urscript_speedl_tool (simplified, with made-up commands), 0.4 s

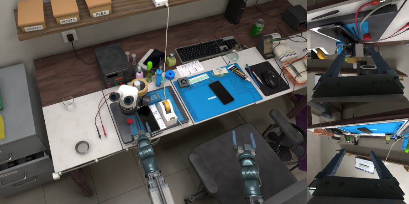R 504 1192 579, 14 27 95, -99 0 15, 80. L -34 1248 647, -17 50 85, -98 4 -22, 74. Camera 2191, 3 84 54, 100 -3 0

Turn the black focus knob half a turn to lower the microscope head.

right: speedl(in_tool([0.000, -0.001, 0.000, 0.00, 0.00, 0.00]), a=5)
right: rq_move(0)
left: speedl(in_tool([-0.009, -0.080, 0.013, -0.55, -0.07, -0.38]), a=5)
left: rq_move(18)
